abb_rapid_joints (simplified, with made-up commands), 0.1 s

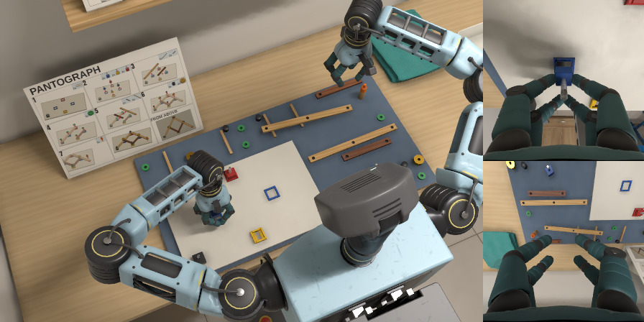R joints 126 45 -109 90 -65 97 132, 490 -226 1123, 0 0 -100, 0 100 0, 32, tips 19 -24 131, 19 24 131, -19 24 131, -19 -24 131. L joints 95 55 -110 121 -85 80 -26, 350 190 884, -20 0 -98, 1 -100 0, 19, tips 19 18 130, 19 -17 131, -19 -5 131, -19 6 131. Torso joints 689. Base. Camera -139 309 2242, 41 -16 -90, -39 -92 -1
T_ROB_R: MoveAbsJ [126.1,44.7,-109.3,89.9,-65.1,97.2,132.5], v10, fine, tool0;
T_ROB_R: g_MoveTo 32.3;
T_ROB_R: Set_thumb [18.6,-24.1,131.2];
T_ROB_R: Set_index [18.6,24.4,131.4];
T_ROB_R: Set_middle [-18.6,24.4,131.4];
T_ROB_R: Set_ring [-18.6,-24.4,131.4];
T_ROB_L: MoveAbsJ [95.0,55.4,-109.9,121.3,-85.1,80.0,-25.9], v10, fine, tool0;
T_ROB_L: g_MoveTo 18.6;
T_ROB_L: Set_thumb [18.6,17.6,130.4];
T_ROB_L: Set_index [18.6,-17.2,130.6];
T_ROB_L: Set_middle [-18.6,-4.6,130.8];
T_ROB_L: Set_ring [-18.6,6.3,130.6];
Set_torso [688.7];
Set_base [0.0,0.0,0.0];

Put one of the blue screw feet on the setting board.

T_ROB_R: g_MoveTo 32.5;
T_ROB_R: Set_thumb [18.6,-24.4,131.2];
T_ROB_R: Set_index [18.6,24.1,131.5];
T_ROB_R: Set_middle [-18.6,24.1,131.5];
T_ROB_R: Set_ring [-18.6,-24.1,131.5];
T_ROB_L: MoveAbsJ [94.9,55.2,-109.9,121.2,-85.2,79.9,-25.8], v10, fine, tool0;
T_ROB_L: g_MoveTo 4.1;
T_ROB_L: Set_thumb [18.6,8.0,126.6];
T_ROB_L: Set_index [18.6,-2.0,124.9];
T_ROB_L: Set_middle [-18.6,10.7,122.5];
T_ROB_L: Set_ring [-18.6,-8.6,123.5];
Set_base [0.1,0.0,0.0];
